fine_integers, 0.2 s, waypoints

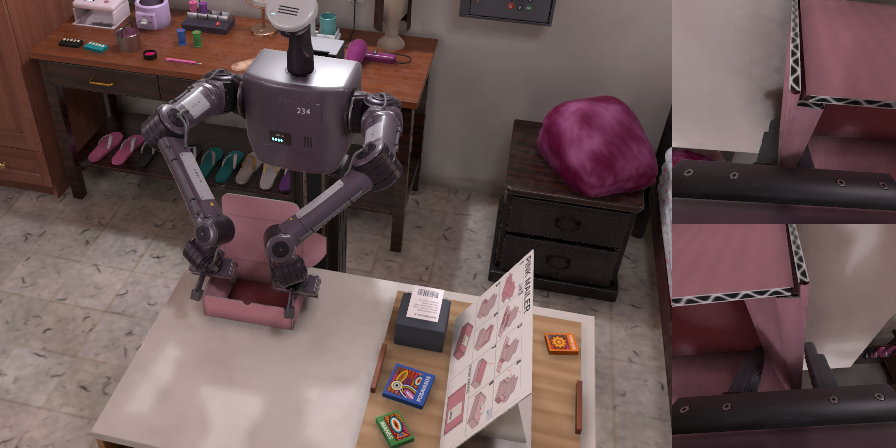R 437 -101 34, -54 -2 -84, 4 -100 0, 45. L 429 115 22, -52 -3 -85, 5 -100 1, 9. Base. Camera 1827 581 1450, -75 -20 -63, -27 96 1
43742,-10103,3387,30035,673,-8873,4548,42911,11456,2194,30075,687,-8412,935,0,0,0

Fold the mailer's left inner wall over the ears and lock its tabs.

43665,-10980,3359,30020,663,-8858,0,42415,11535,1395,29902,640,-9132,752,2,10,6
